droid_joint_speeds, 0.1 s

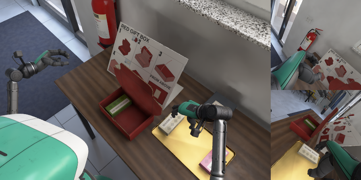R joints 44 45 -22 96 83 -89 -47, 503 -225 126, 4 -1 -100, 27 96 0, 70, tips 15 4 124, 23 90 125, 6 90 126, -10 40 66, -22 40 59. L joints 2 25 38 126 65 -67 55, 475 358 252, 56 -77 -31, -80 -59 2, 30, tips 15 -25 124, 24 -69 125, 6 -70 126, -10 -40 66, -22 -39 59. Torso joints 285. Base. Camera 72 -257 925, 49 30 -82, 49 -87 -3

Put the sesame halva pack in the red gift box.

[0.03, -0.23, -0.18, -0.19, -0.20, 0.16, -0.04, 0.27, 0.000, 0.000, 0.000, 0.000, 0.000, 0.000, 0.000, 0.000, 0.000, 0.000, 0.000, 0.000, 0.000, 0.000, 0.000, 0.00, 0.00, 0.00, 0.01, -0.01, 0.00, 0.01, 0.68, 0.000, 0.000, 0.000, 0.000, 0.000, 0.000, 0.000, 0.000, 0.000, 0.000, 0.000, 0.000, 0.000, 0.000, 0.000, 0.000, 0.000, 0.000, 0.00]
